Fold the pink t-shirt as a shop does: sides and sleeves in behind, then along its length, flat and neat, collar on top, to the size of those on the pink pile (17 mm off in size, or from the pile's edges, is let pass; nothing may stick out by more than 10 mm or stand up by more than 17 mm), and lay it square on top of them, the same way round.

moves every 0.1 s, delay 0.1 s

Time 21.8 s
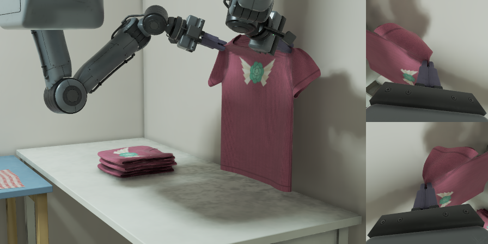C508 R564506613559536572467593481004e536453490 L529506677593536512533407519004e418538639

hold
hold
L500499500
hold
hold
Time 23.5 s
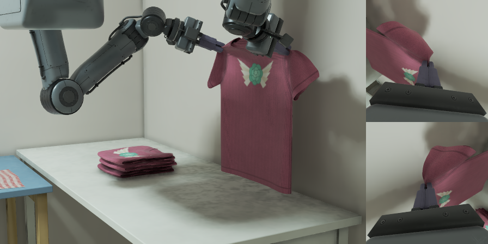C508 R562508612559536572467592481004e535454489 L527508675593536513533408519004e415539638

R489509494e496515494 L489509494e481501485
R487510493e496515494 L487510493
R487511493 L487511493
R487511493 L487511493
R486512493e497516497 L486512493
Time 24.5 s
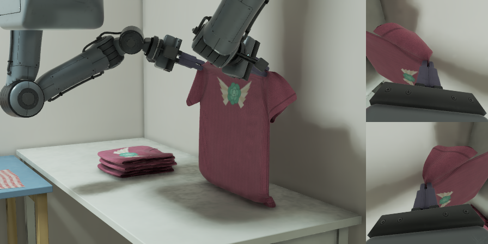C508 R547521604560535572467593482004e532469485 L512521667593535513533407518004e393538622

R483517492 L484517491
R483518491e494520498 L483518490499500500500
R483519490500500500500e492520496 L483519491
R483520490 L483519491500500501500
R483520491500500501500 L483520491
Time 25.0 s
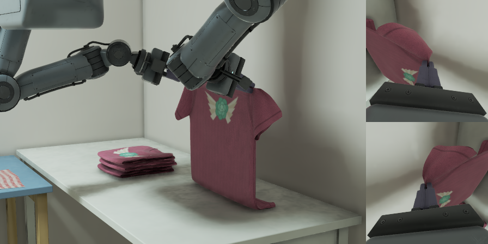C508 R538531599559536572466592482004e529478485 L503531662592536512534408519004e380533613

R483520491 L483520491
R483521491e490520497 L482521490499499501500
R482521491499500500500 L482521490e473487496
R482521490 L482521490e472487502
R482522491500500501500e489517498 L482522491e478486495
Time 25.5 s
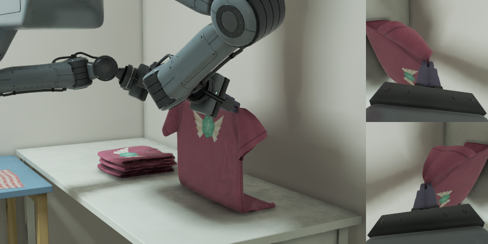C508 R528542593559537572465592481004e525489485 L493542657592538513535408520004e367526606

R482522490e485518495 L482522490500500501500e484485490
R482522489499500501500e483517494 L482522489e485486491
R482521490e483516494 L481522490499500501500e486486492
R482522490e485515497 L481522490e488487492
R482522490500500501500e484515496 L482521490e489487493
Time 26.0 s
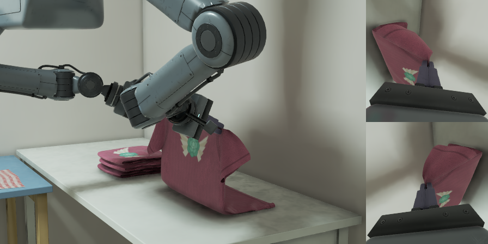C508 R519553588558539572464591480004e517498482 L484553652591539512536409520004e357518602

R482522490e483514495 L482522490500500501500e490488494
R481522490499500501500e481513494 L481522490e490488495
R481522490e482512495 L481522490499500501500e491489496
R481522489499500501500 L481522490e492491497
R482521490e485511498 L482522490500500501500e493492497
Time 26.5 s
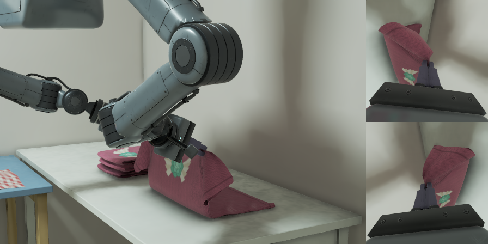C508 R509565583557540571462590479004e508505480 L474565646591541512538410521004e351512599

R482521491e482511496 L482522490500500501500e494492498
R482522490499500501500e483510497 L482521491499500501500e495493498
R483521490e484509498 L483521491
R484519491500500501500e483508497 L484520491500500501500
R484519491e485508498 L484518491
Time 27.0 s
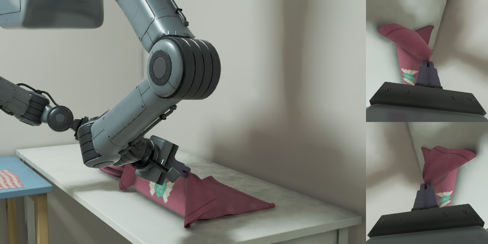C508 R498578577557542571461589478004e499511479 L463578640590542511539411522004e348508597

R484518491499500501500 L485518492499500501500
R486516493 L486517493
R487516493499500501500e487506499 L487515493500500501500
R488515493e484505497 L487514493500500501500
R488514493499500501500e486504498 L488514493
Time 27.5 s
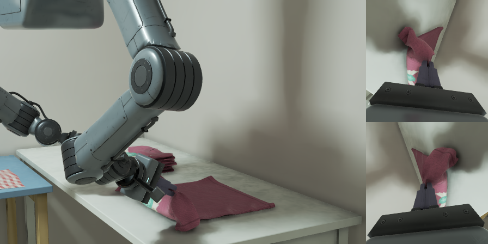C508 R490587573556544571459589478004e491515478 L455587636589544511541412523004e346506597

R489513494e490504500 L489513494499500501500
R490511494500500501500e493505502 L490511495
R490510495 L490511495500500501500
R491510495499500501500 L491510495500500501500
R492509495 L492509495499500501500
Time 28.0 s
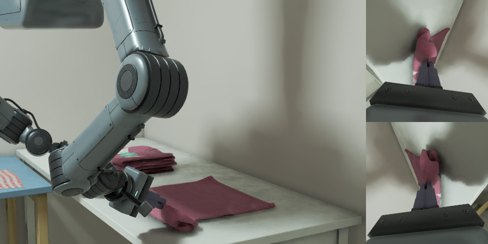C508 R485594569555545570458588477004e486518478 L449594632589545511542412523004e345505598

R493508496499500501500 L493508496
R493507496 L493507496500500501500
R494506497500500501500 L494506497500500501500
R497504498 L496504498
hold
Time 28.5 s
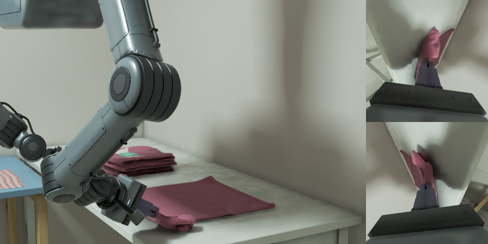C508 R481598567554546570457587476004e483519479 L446598630588547510543413524004e345505598

hold
hold
hold
hold
hold
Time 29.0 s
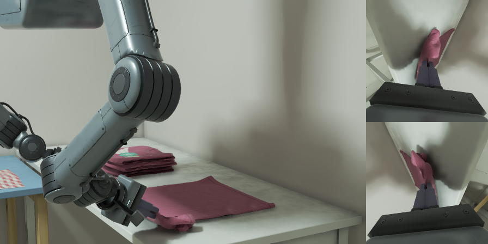C508 R481598567554547570456587476004e483519479 L446598630588547510543413524004e345505598

hold
hold
R498501499501500498500 L499502500501500498500
R497502498502500496500e489504501 L497503499502501496500
R495504497503500495500 L495503498502501495500
R494504496503499495500e484505501 L494504498503501494500
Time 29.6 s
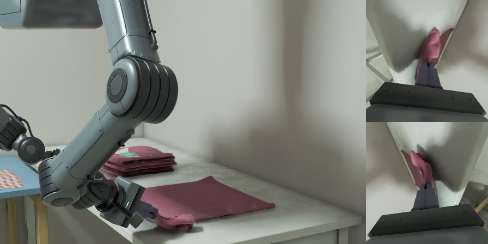C508 R481598567556544571459588477004e481520479 L445599630589544511541412523004e345506599

R496504496504499494500e482505502 L495505497503501493500
R495505496504499493500e482506504 L495505497503501493500
R495505496504499493500e482507505 L494505498503501494500
R495504496504499494500e482506504 L494504499503501494500
R496503496503500495500e484505503 L495503498503501494500
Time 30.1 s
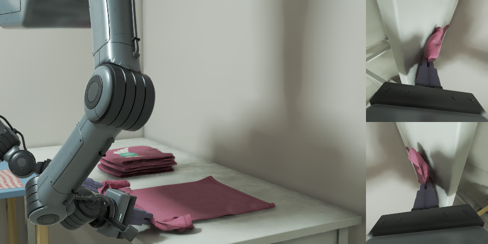C508 R478601565559532574470594483004e472523481 L442601629594533511531406517004e345509604

R496502497502500496500e486504503 L496503498502501495500
R498501499501500497500
hold
L500500500
hold
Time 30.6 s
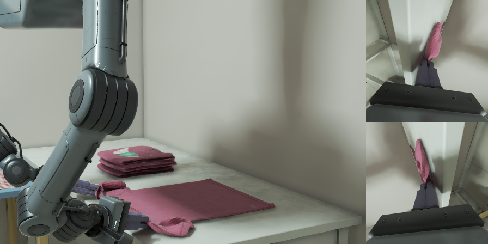C508 R476602564560525576476596487004e466525482 L440602628596526510524404514004e345511607

L499500500
hold
hold
L499500501
hold
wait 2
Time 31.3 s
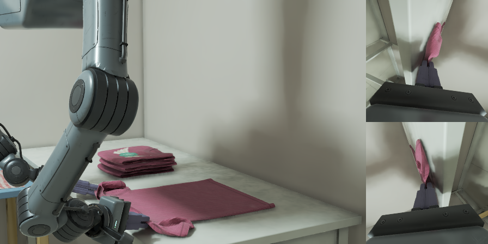C508 R476602563560526576476596487004e466525482 L440602628596526511524404514004e345511607

R500500499500500500517 L500500500501500500517
hold
hold
hold
hold
hold
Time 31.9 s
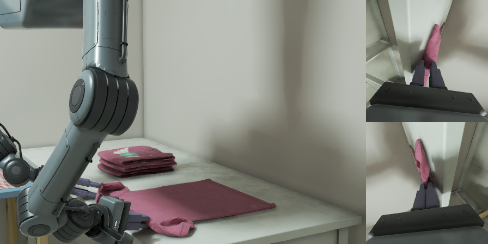C508 R476602563560526576476596487013e466525482 L440602628596526511525404513021e345511607

hold
hold
hold
hold
L499500500
R498500498 L497500500
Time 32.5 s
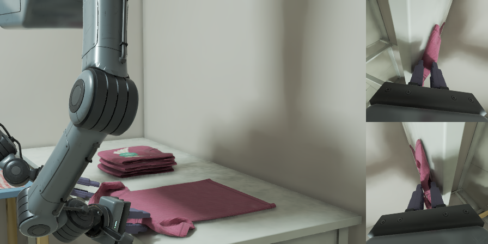C508 R476602563560526576476596487021e466525482 L440602628596526511524404513021e345511607

R495500495e494497496 L493500499
R493500492e491496494 L490500499
R492500490e490495493 L488500499
R492499489e489495493 L486499498
R491498488e487493492 L485498498
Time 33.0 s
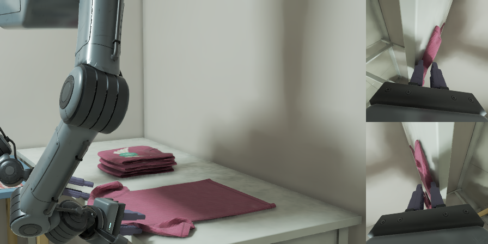C508 R473602560560526576476596487021e463524480 L435602628596526511525404513021e343510608

R489498487e486492490 L484497498
R489496487e487491489 L484496498
R490492488e489489488 L484492498
R491489488e490487488 L485489499
R491489489e490488488 L486489499
